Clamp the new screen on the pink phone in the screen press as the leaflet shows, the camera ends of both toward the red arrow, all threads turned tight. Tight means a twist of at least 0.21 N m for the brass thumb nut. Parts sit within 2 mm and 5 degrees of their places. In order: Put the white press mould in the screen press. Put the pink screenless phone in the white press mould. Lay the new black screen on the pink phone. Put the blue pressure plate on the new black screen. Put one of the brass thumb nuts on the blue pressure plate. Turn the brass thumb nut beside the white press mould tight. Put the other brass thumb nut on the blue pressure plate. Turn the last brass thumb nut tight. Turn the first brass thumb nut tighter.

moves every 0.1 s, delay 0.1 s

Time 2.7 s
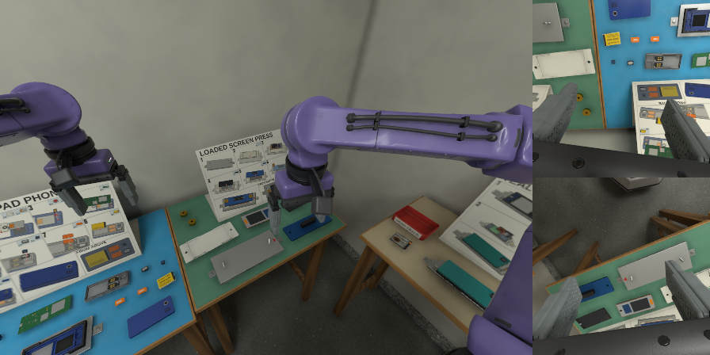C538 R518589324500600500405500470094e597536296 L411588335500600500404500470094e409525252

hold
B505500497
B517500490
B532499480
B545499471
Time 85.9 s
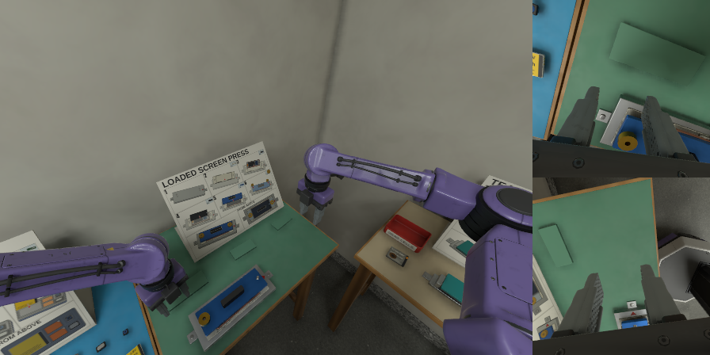C538 R536628362500600500563500423043e602570310 L439651309500600500552500585053e389551260

L478500508500451500500
L478500509500451500500
L478500509500451500500
L478500509500451500500
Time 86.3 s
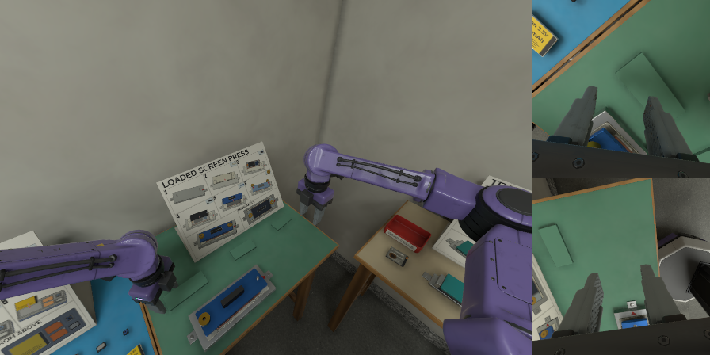C538 R536628362500600500563500423043e602570310 L433652312500600500502500600053e390548259

L477499511500451500503e506491499
L472500518500453500500e505497502
L464501530500458500500e503504506
L457502541500468500500e502512512
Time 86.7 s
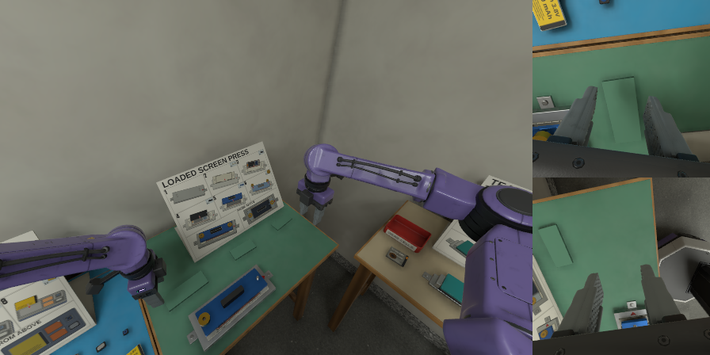C538 R536628362500600500563500423043e602570310 L424651317500600500452500588053e392546259

L454502550500480500500e502520517
L454502554e502526520
L454502556500496501500e505531524
L458502553
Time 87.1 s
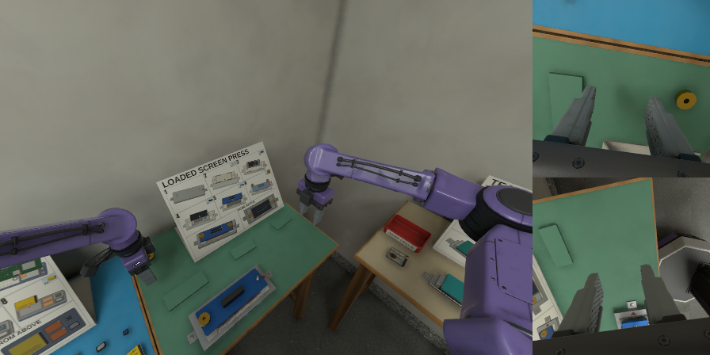C538 R536628362500600500563500423043e602570310 L410652333500600500438501578056e393553264

L462502548
L470502539
L478501529
L486501518
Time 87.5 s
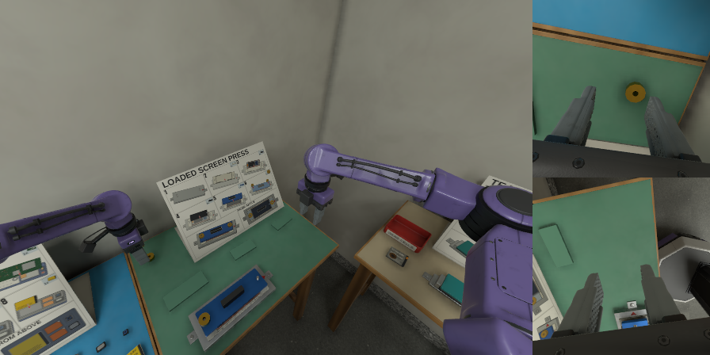C538 R536628362500600500563500423043e602570310 L400653346500600499437501578056e396562271

L493500510
hold
hold
hold
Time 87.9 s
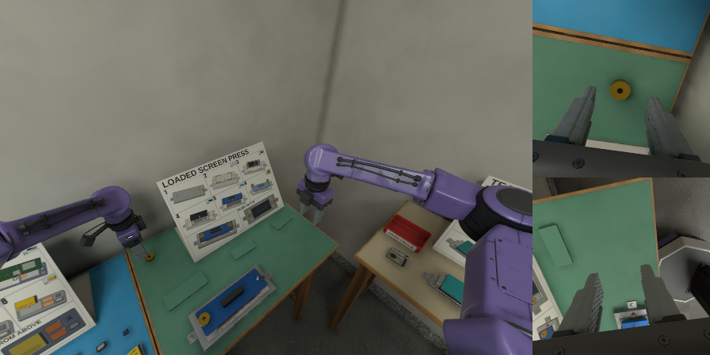C538 R536628362500600500563500423043e602570310 L398653349500600500437500578056e397563273

hold
L501506501
L503513502
L505522503
L506528504
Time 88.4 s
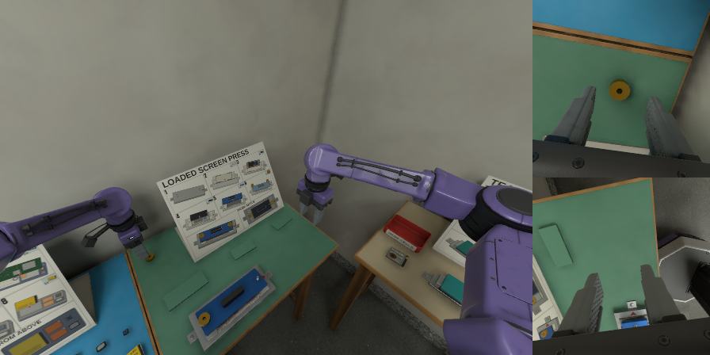C538 R536628362500600500563500423043e602570310 L399656350500600500437500578056e398565274

L505529504
L503528503
L502524501
L500520500
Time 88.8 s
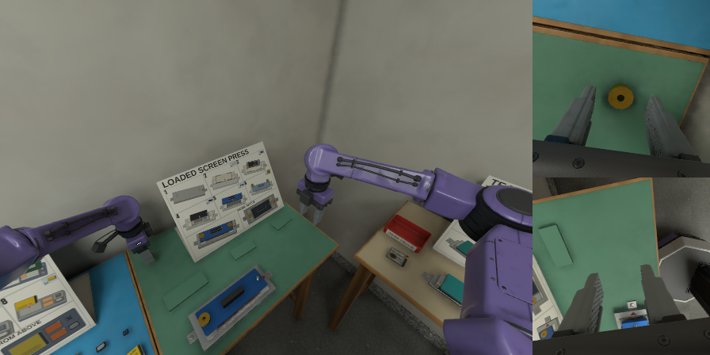C538 R536628362500600500563500423043e602570310 L400665351500600500438500578056e400571276

L500513499
L500507500
hold
L500501500500500499464
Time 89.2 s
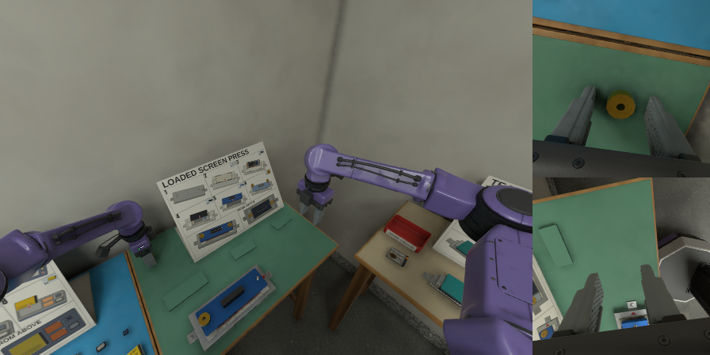C538 R536628362500600500563500423043e602570310 L400668351500600500437500578056e400573277

hold
hold
hold
hold
hold
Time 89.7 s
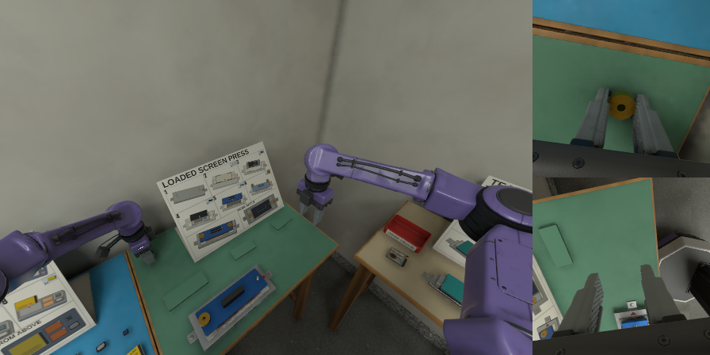C538 R536628362500600500563500423043e602570310 L400668351501600500437501578029e400573277

Le495505497
Le491510494
Le487516492
Le486518490
L500500500e486520491
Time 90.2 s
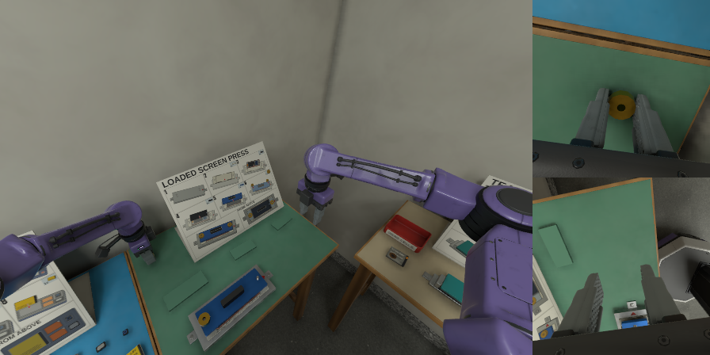C538 R536628362500600500563500423043e602570310 L400668351501600500438501578029e397577275

Le487522490
Re501502500 Le489523491
L500495500
L499487500
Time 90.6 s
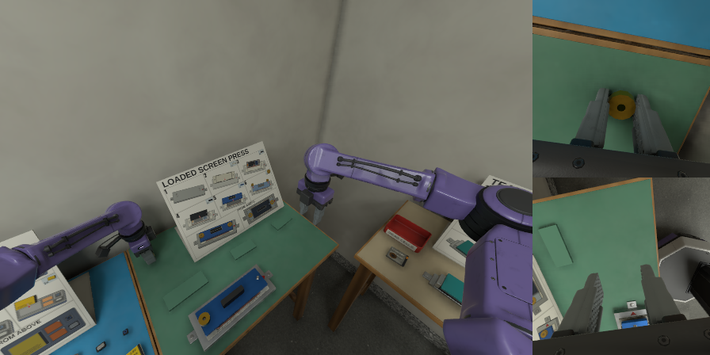C538 R536628362500600500563500423043e602570310 L400668351501600500438501578029e394583273

L499475499
L501463498
L508457488
L517457475e479471477
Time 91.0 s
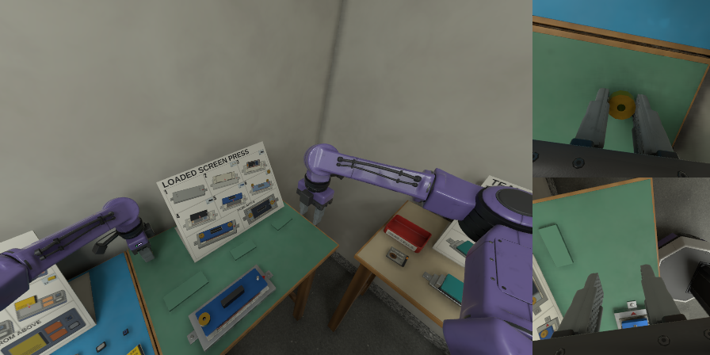C538 R536628362500600500563500423043e602570310 L400661350500600500437500578029e391578270

L527467460e475472470
L535480449500500500500e474479467
L540491442e477483468
L542497440499499500500e481487471
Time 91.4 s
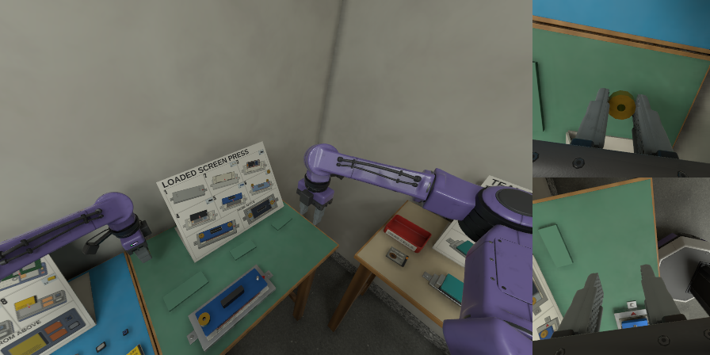C538 R536628362500600500563500423043e602570310 L408651339500600501437499578029e383571261

L547499443499493500500e488487479
L552500448499486499500e495487488
L556501461499475499500e505485502
L558501477499464499500e515484516
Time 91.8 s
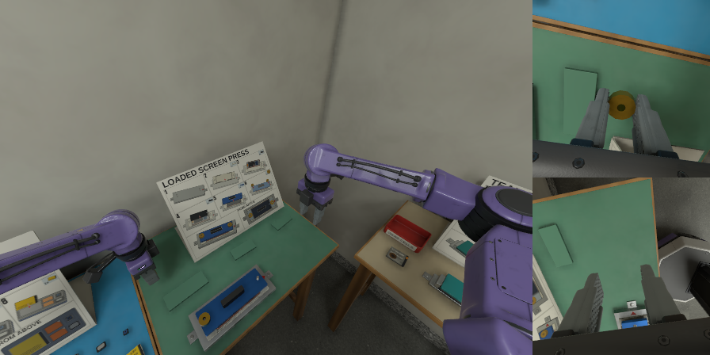C538 R536628362500600500563500423043e602570310 L423650322500600501431499572029e380566255

L557501491499457499500e524483527
L555500501499453500500e530483532
L552500506500451500500e534483533
L551500508500451500500e537483532
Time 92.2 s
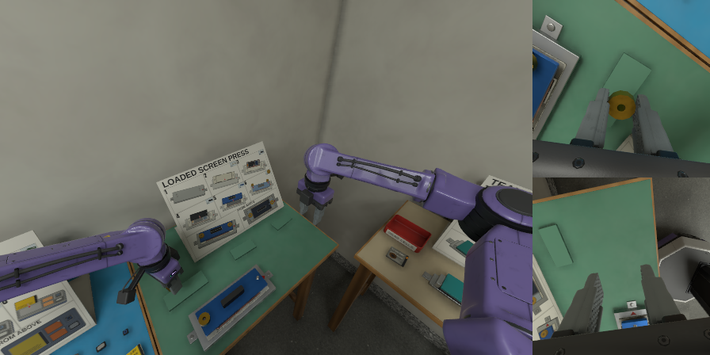C538 R536628362500600500563500423043e602570310 L440650319500600500407500535029e389561264

L550499509501451499500e540483530
L550500509501451499500e542484528
L550500509501451499500e545485526
L550499509500451500500e547486524
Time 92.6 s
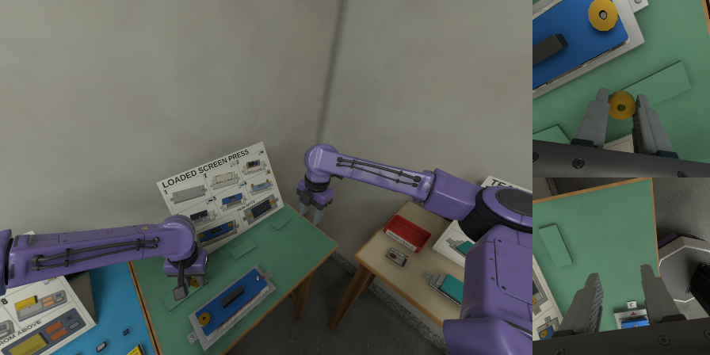C538 R536628362500600500563500423043e602570310 L455651321499600500401499483029e402556274

L551499509500450500500e549487521
L551499509500450499500e550489519
L550500509501450499500e551490516
L550500509501451499500e552491513
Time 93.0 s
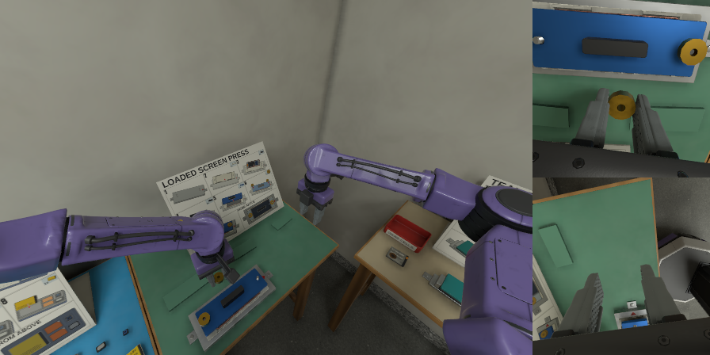C538 R536628362500600500563500423043e602570310 L471650324499600499424499435029e417552280

L549500509501452500500e553493511
L548499510501453500500e552495508
L544503508501457500500e548499507
L537508507501464499500
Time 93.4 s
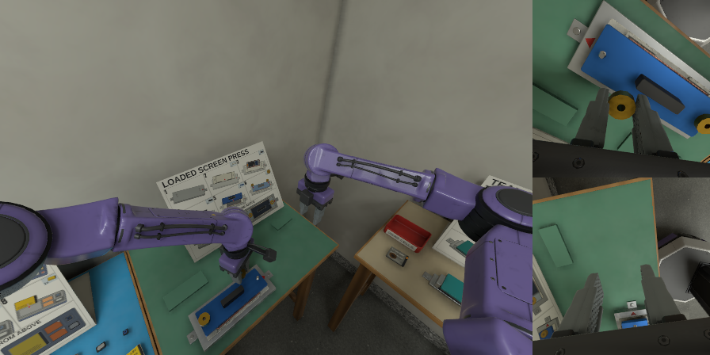C538 R536628362500600500563500423043e602570310 L486651327499600500466499406029e433550283

L526513505500474499500
L515517503
L507514501500493500500
hold
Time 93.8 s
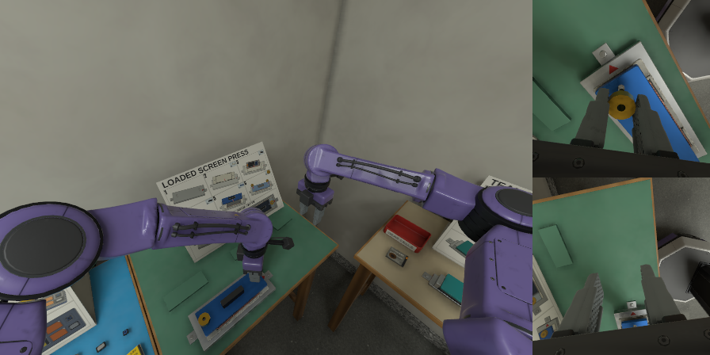C538 R536628362500600500563500423043e602570310 L494655329500600499493499400029e441553285

hold
hold
hold
hold
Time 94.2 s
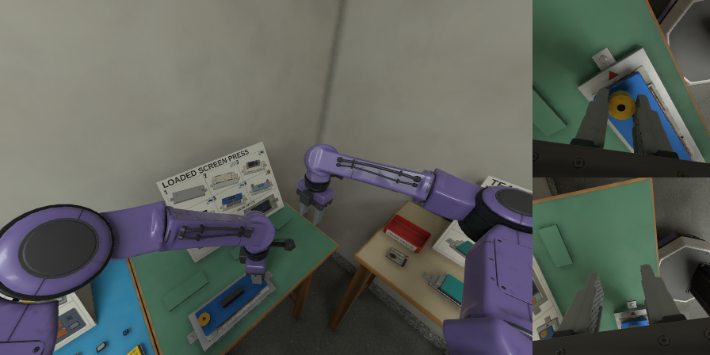C538 R536628362500600500563500423043e602570310 L495656329500600500494500400029e442554285

L499501500
L499503500
L499505500
L500506500
L500506500
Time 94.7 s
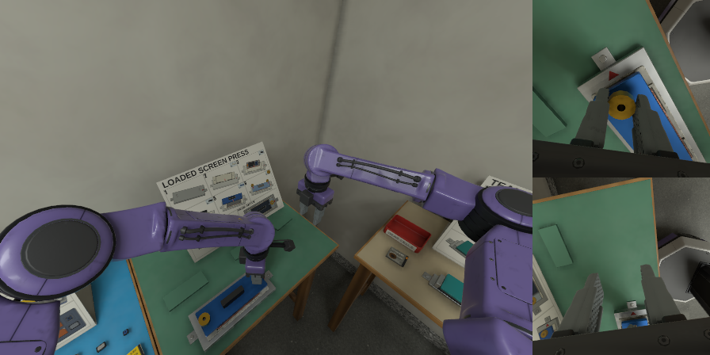C538 R536628362500600500563500423043e602570310 L495658329500600500494500400029e442554285

L500506500
hold
hold
hold
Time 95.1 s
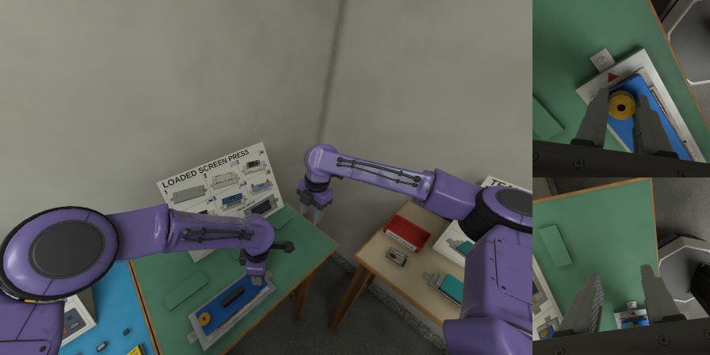C538 R536628362500600500563500423043e602570310 L495659329500600500494500400029e443555285

L500501500500513499500
L500501500500527499500e489509503
L500501500500546499500
L500501500500559500500e480519505
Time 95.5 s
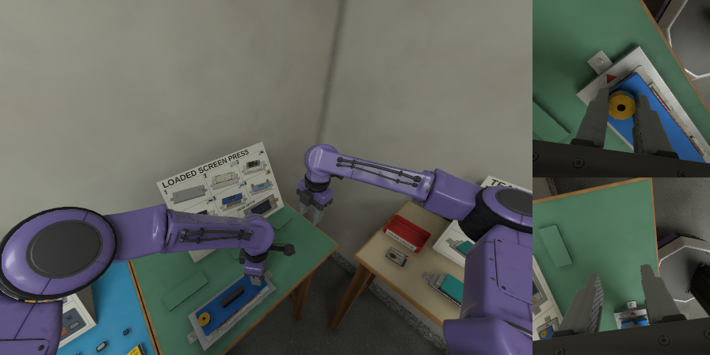C538 R536628362500600500563500423043e602570310 L495659329500600500472500404029e440556286

L500501500500568500500
L500501500500571500500e479523505
L500501500500573500500
L500501500500573500500e482524504
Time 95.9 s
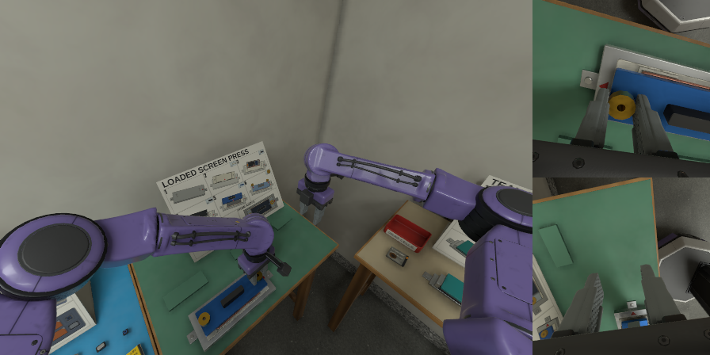C538 R536628362500600500563500423043e602570310 L495658329500600500415500447029e434562287

L500501500500574500500
L500501500499574500500e484525502
L500501500499574500500
L500501500499573500500e488524501
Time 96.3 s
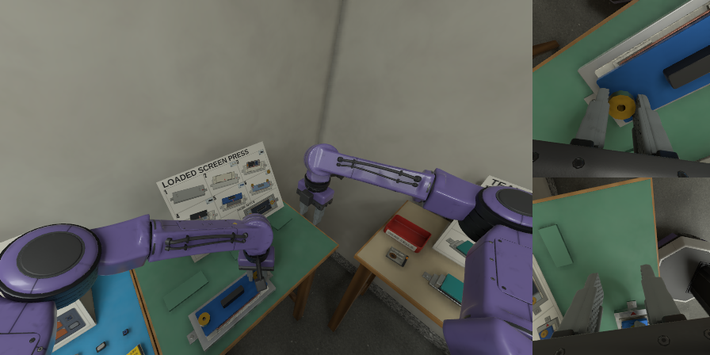C538 R536628362500600500563500423043e602570310 L495659329500600500403500523029e430569288

L500501500500573500500
L500501500500573500500e490522500
L500501500500573500500
L500501500500573500500e492523500
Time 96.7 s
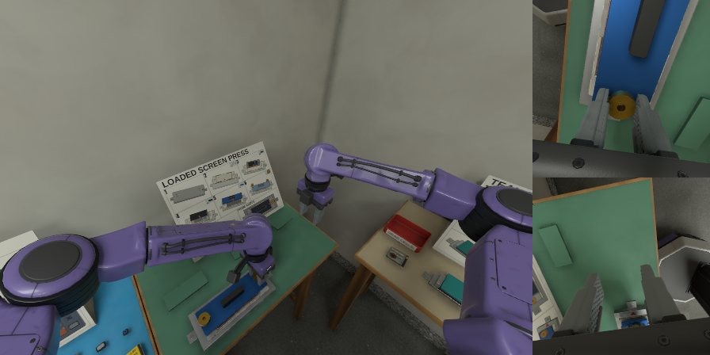C538 R536628362500600500563500423043e602570310 L495659329500600500448500585029e427576288

L500501500500573500500
L500501500500573500500e494523499
L500501500500573500500
L500501500500573500500e495520498
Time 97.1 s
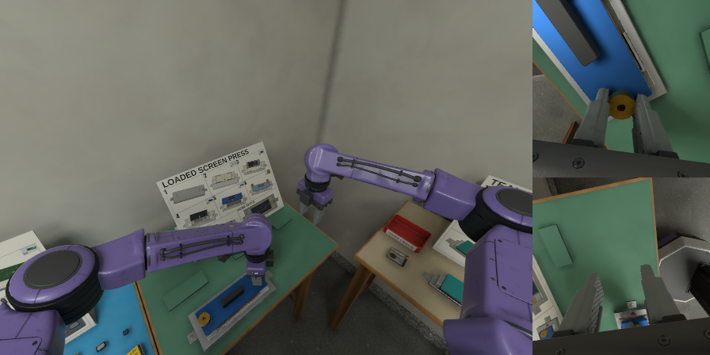C538 R536628362500600500563500423043e602570310 L495658329500600500523500597029e425582288

L500501500500573500500e497521498
L500501500500574500500
L500501500500574500500e497519497
L500501500500573500500
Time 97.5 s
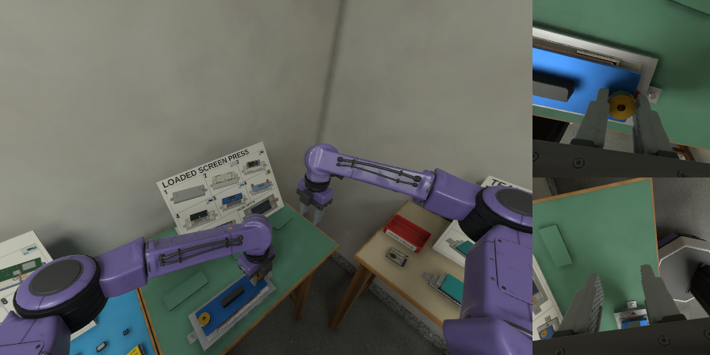C538 R536628362500600500563500422043e602570310 L495659329500600500585500552029e423588287

L500501500500573500500e498518497
L500500500500573500500
L500500500500573500500e500518497
L500500500500571500500
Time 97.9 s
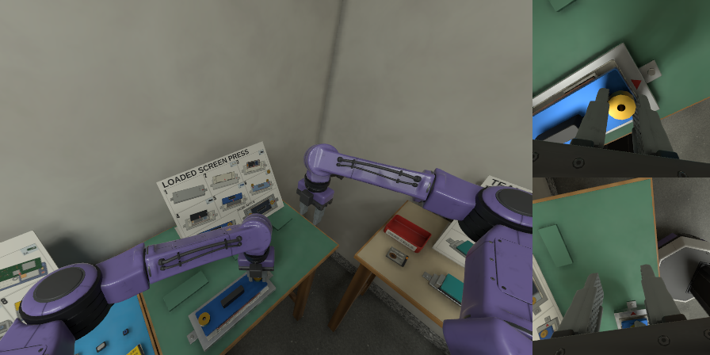C538 R536628362500600500563500423043e602570310 L495659329500600500597500477029e423593286

L500500500500560500500e500515497
L500500500500546500500
L500500500500529500500
hold
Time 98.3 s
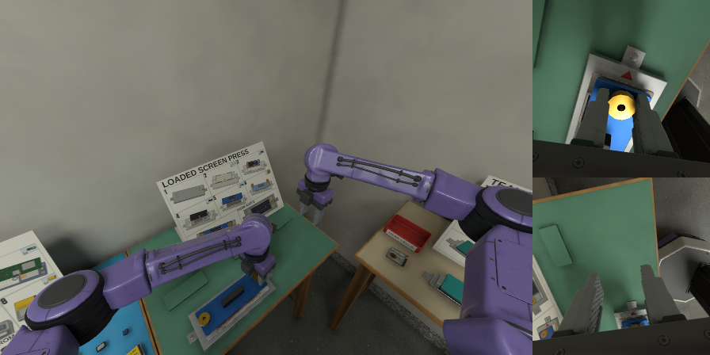C538 R536628362500600500563500423043e602570310 L495659329500600500570500429029e423596286

hold
hold
hold
hold
L500500500500496500510
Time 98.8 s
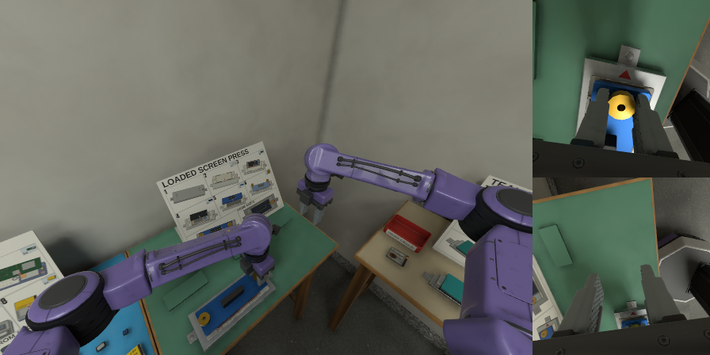C538 R536628362500600500563500423043e602570310 L495659329500600500566500425029e423597286

L500500500500491500509
L500500500500480500500
L500500500500469500500e500495501
L500500500500454500500
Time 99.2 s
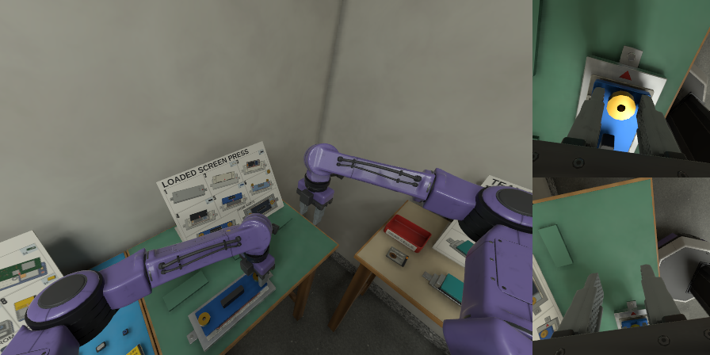C538 R536628362500600500563500423043e602570310 L495659329500600500575500434038e423595286

L500499500500442500500e500489502
L500499500500434500500
L500500500500430500500e502487503
L500500500500428500500
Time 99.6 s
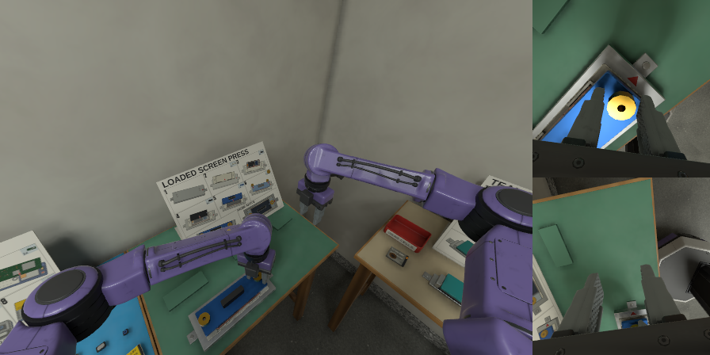C538 R536628362500600500563500423043e602570310 L495659329500600500599500488038e423591287

L500500500500428500500e501485502
L500500500500428500500
L500500500500428500500e503485502
L500499500500428500500
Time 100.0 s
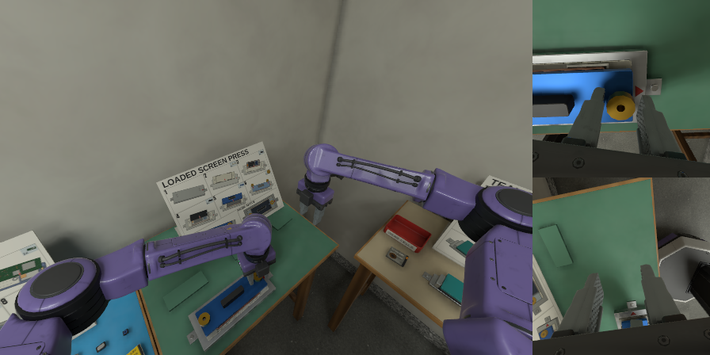C538 R536628362500600500563500423043e602570310 L495659329500600500580500561038e424586287

L500499500500428500500e504484502
L500500500500428500500
L499500500500428500500e504483501
L499500500500428500500
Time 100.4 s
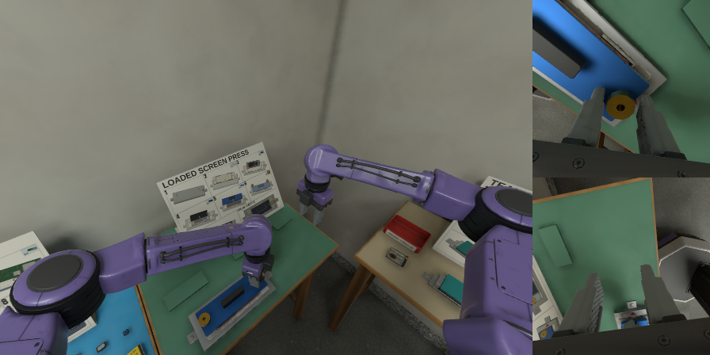C538 R536629362500600500563500423043e602570310 L495659329500600500515500599038e425581288

L499500499500428500500e506482501
L500499500500428500500
L500499500500428500500e508480500
L500499500500427500500
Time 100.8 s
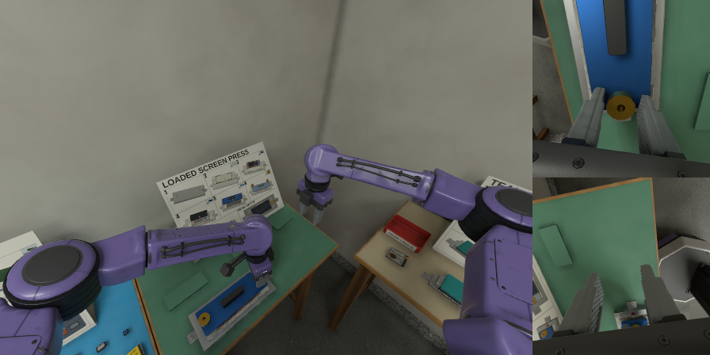C538 R536628362500600500563500423043e602570310 L495659329500600500441500581038e427575288

L500500500500428499500e510481500
L500500500500428499500
L499500500500428499500e511481499
L500499500500428500500e512481498
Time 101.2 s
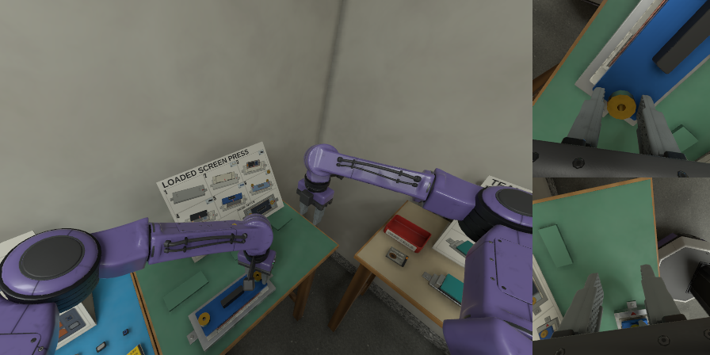C538 R536628362500600500563500423043e602570310 L495659329500600500401500517038e431568288

L500499500500428500500
L500499500500428500500e515480497
L499500500500430500500
L499500500500441500500
